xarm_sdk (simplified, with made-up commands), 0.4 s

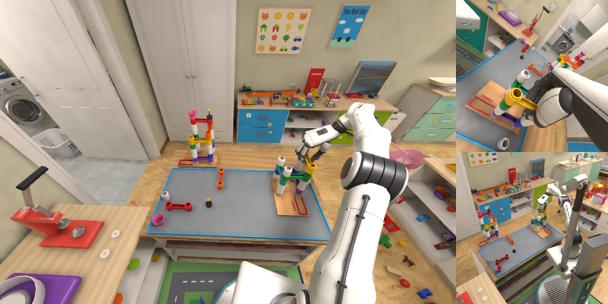R 702 -26 1049, 0 0 -100, -28 96 0, 18, tips 21 48 176, 34 86 178, 9 87 177, -14 61 79, -31 60 72. Base. Camera 22 183 1633, 70 24 -68, 32 -95 0
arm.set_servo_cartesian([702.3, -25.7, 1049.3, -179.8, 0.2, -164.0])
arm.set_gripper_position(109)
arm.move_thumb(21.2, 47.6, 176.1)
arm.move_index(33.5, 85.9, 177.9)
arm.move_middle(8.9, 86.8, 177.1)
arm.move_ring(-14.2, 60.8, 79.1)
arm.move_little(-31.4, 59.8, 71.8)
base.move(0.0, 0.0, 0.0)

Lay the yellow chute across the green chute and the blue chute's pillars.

arm.set_servo_cartesian([702.4, -25.6, 1031.6, -179.8, 0.2, -164.0])
arm.set_gripper_position(18)
arm.move_thumb(22.4, 57.8, 173.2)
arm.move_index(32.7, 80.6, 176.6)
arm.move_middle(8.6, 82.3, 175.4)
arm.move_ring(-14.3, 61.1, 78.7)
arm.move_little(-30.9, 59.8, 71.9)
base.move(-0.1, 0.0, 0.0)
